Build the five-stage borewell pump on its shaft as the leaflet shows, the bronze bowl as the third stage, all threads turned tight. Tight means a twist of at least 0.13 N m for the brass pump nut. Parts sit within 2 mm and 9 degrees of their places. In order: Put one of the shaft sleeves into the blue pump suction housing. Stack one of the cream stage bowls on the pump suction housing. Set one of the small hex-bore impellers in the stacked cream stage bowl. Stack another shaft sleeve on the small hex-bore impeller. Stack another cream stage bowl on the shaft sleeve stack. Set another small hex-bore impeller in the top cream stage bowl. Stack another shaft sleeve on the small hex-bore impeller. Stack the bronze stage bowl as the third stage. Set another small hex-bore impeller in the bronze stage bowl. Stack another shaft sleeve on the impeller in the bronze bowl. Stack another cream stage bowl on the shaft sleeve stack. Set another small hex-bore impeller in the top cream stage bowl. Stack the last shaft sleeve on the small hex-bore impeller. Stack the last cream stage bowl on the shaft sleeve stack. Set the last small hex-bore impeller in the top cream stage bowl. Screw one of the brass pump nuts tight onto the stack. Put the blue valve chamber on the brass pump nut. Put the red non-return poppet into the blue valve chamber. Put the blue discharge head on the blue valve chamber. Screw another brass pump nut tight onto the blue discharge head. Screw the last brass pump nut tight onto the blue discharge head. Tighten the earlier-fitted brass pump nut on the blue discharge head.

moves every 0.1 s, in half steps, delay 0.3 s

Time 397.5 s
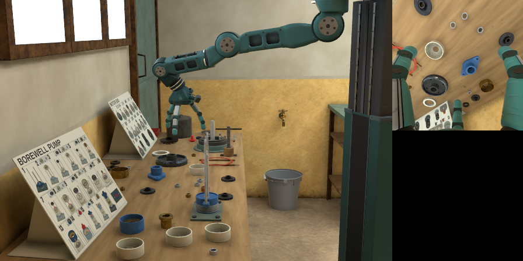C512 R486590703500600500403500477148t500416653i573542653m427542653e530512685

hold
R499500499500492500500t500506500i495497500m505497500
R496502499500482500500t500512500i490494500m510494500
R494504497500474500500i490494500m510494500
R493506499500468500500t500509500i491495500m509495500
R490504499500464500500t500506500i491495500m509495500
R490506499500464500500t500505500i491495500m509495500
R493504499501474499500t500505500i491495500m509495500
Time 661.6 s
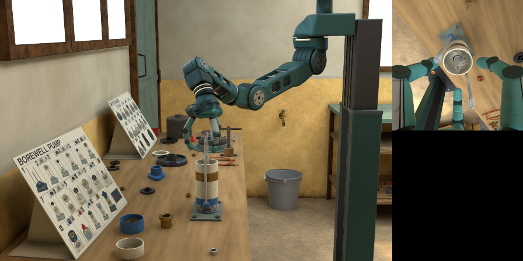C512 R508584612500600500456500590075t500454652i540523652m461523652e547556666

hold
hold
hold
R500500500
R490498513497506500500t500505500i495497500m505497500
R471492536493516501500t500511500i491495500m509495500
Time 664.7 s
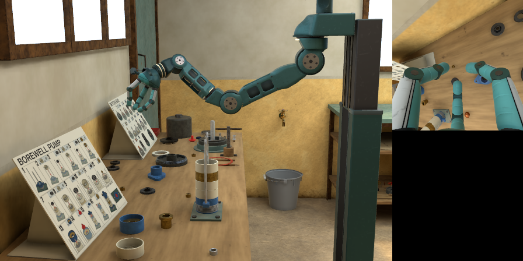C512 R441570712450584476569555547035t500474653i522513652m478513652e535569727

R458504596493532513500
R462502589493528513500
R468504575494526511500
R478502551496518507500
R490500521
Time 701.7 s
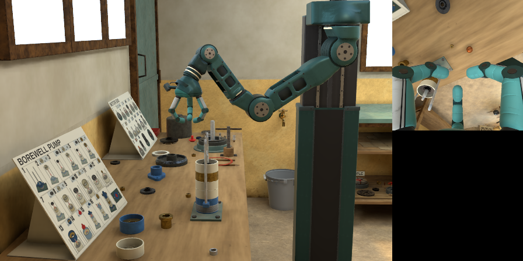C512 R494577654500600500589500546034t500475636i522513636m479512636e555567668

B561500501
B564500501
B567500501
B570500501
B571500502
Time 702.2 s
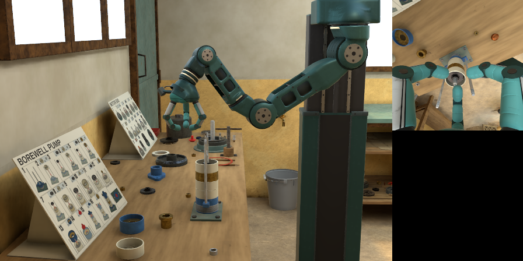C512 R491577625500600500589500546034t500475636i522513636m479512636e553567637

B572500502
B573500501
B573500501
B573500501
B571500502
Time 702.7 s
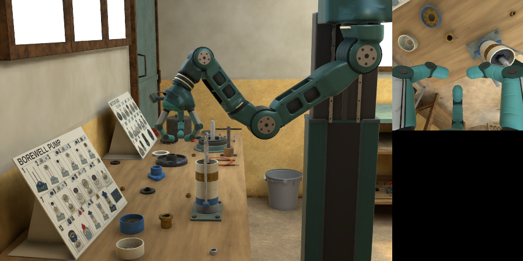C512 R488577582500600500588500547034t500475636i522513636m479512636e550567599

B570500502
B569500501
B567500501
B565500501
B562500501
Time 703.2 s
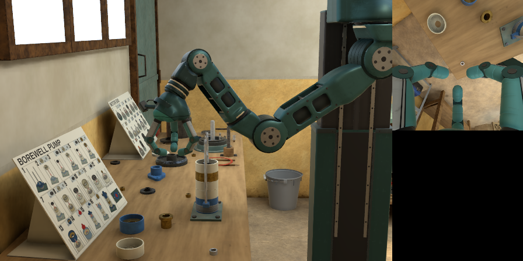C512 R485577545500600500588500547034t500475636i522513636m479512636e547567559

B558500501
B554500501
B550500501
B546500501
B541500501
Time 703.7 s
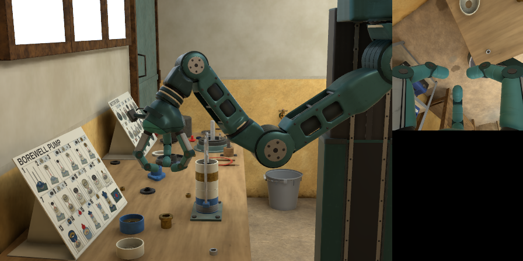C512 R483577507500600500588500547034t500475636i522513636m479512636e544567524

B536500501
B531500501
B525500500
B519500500
B514500500
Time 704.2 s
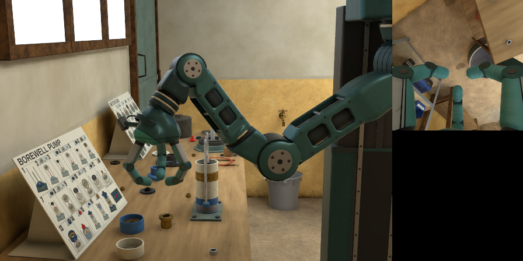C512 R481577483500600500588500548034t500475636i522513636m479512636e543567499

B508500500
B503500498
B500500490
B500500476
R499500504 B500500462
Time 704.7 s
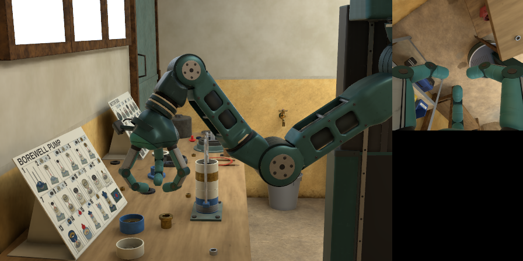C512 R481577475500600500588500548034t500475636i522513636m479512636e542567489

B500500450
B500500440
R499500501500502500500 B500500432
B500500428
R501498501 B500500427
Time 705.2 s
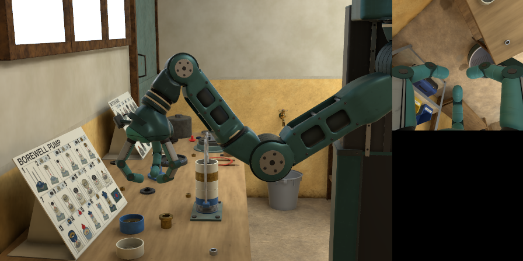C512 R476577493500600500593500536034t500475636i522513636m479512636e539567497

B500500429
B500500434
B500500442
B500500452
R500500497 B500500464
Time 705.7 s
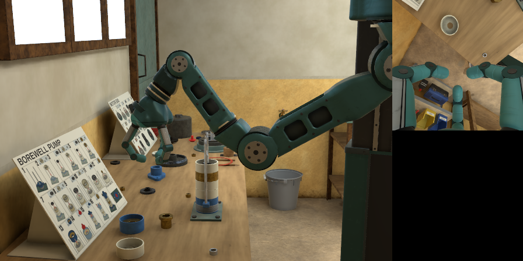C512 R475577531500600500600500509034t500475636i522513636m479512636e537567518

B499500478
hold
R500500497500498500500
hold
hold
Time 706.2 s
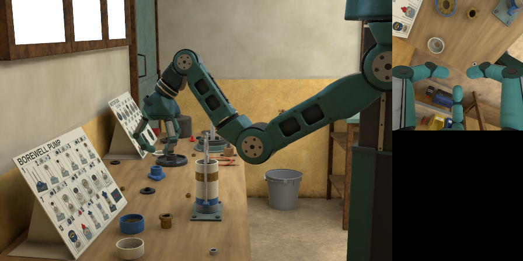C512 R478577551500600500600500495034t500475636i522513636m479512636e538567530

hold
hold
R518524493500498500500
R537552486500496500500
R547570481500494500500
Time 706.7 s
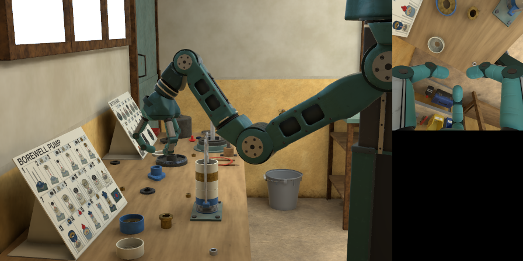C512 R478577550500600500600500496034t500475636i522513636m479512636e538567530

R551576480500492500500
R554580480500492500500
R555582478500492500500
R555582478499492499500
R555580478499492499500
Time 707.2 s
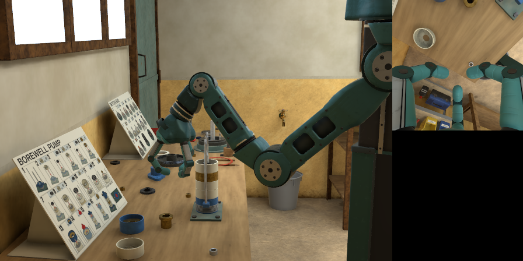C512 R489593546499600500600501501034t500475636i522513636m479512636e548580527

R554580480500492500500
R552578478501492499500
R545568483501494499500
R535552487500496500500
R520530491
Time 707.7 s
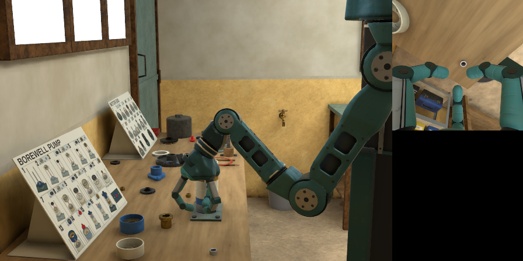C512 R504616540500600500600500509034t500475636i522513636m479512636e568595518

R506510497
hold
hold
R500528500
R501556499
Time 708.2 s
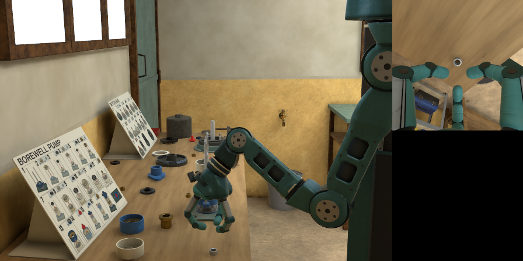C512 R510625538500600500599500511034t500475636i522513636m479512636e579600513

R503564500
R500558500
R500546500
R500532500
R500516500
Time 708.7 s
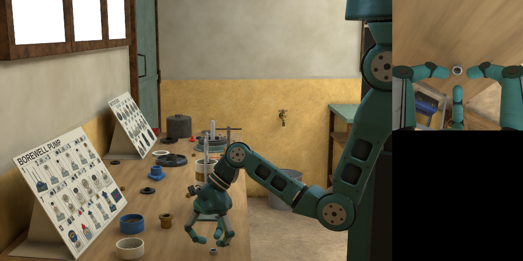C512 R510636538500600500599500511034t500475636i522513636m479512636e582601512

hold
hold
Rt500504500i498499500m502499500
Rt500506500i496498500m504498500
hold
Rt500504500i496498500m504498500
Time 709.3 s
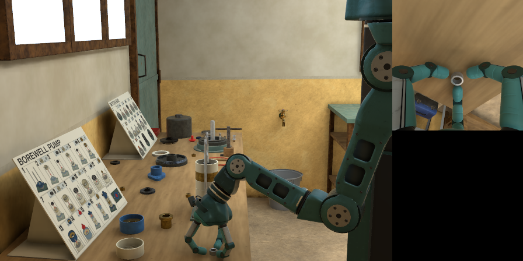C512 R510642538500600500599500511034t500475636i522513636m479512636e584602510

Rt500503500i496498500m504498500
Rm504498500
Rt500503500i496498500m504498500
Rt500504500i496498500m504498500
Rt500500499i499499499m501499499
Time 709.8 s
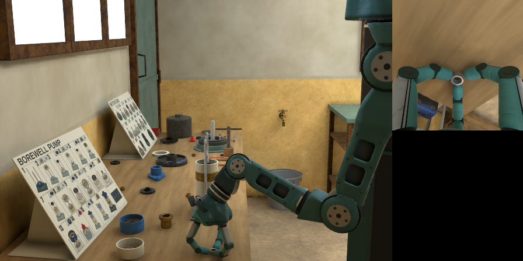C512 R510642538500600500599500511022t500481636i517510636m483510636e584602510

Rt500502498i496498497m504498497
Rt500504496i493496494m508496494
Rt500505496i492495494m508495494
R500494500i493496495
R501466501500498500500i493496496
R500432506t500504498
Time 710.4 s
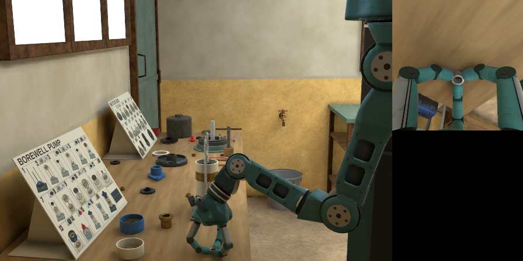C512 R510642538500600500599500511017t500483636i515509635m486508636e584602510

R496412518500498500500
R495406534
R493410552499504499500
R493416567499508499500
R492420574499508499500
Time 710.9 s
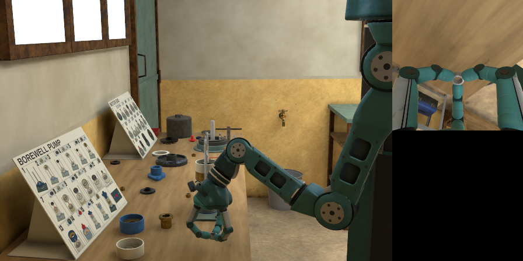C512 R510632539500600500599500512016t500484635i515508635m486508635e580601513

R493420575501506499500
R495420574501506499500
R495422574500506500500
R495422574500506500500
R496422575500506500500
